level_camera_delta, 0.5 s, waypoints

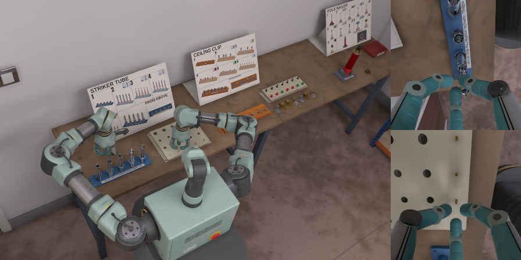R 106 1623 1191, -1 100 1, 3 1 -100, 15, tips 0 -16 146, 13 8 147, -13 8 146. L -219 1515 1048, 0 100 0, 80 0 -60, 10, tips 0 13 146, 11 -6 146, -11 -6 147. Base. Camera 1687, 9 78 62, 99 -11 0

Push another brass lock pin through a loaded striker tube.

R504533502499500498499t500500500i500500500m500500500 L500500500500500500501t500501500i500500500m500500500 B500500500
